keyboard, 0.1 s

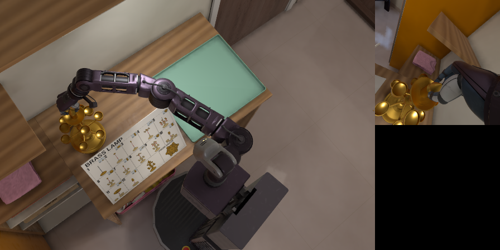R -354 1351 487, 0 100 -1, -92 0 -40, 12, tips 13 21 104, 13 55 105, 5 36 62, -8 34 55, -18 33 49. Base. Camera 1688, 6 95 31, 100 -6 0

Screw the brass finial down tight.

> e7 x12 thumb 0 1 -1
